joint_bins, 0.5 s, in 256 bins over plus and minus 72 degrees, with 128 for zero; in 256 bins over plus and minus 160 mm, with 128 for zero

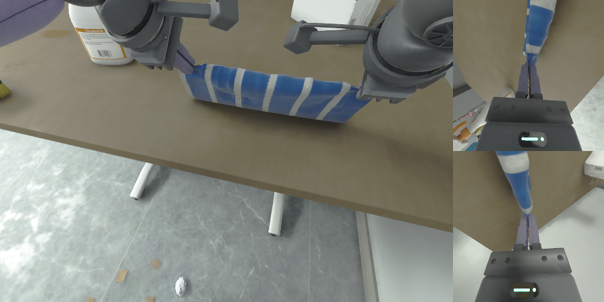R joints 130 53 -93 124 -106 99 -8, 428 -187 862, 54 -28 -79, 78 -18 60, 2. L joints 115 42 -80 104 81 -73 -43, 490 69 860, 53 -31 -79, -78 19 -59, 2. Torso joints 129. Camera 177 1 1039, 62 1 -79, 2 -100 0

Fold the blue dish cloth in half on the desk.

117 132 126 148 135 128 146 11 119 140 124 150 129 125 138 11 128
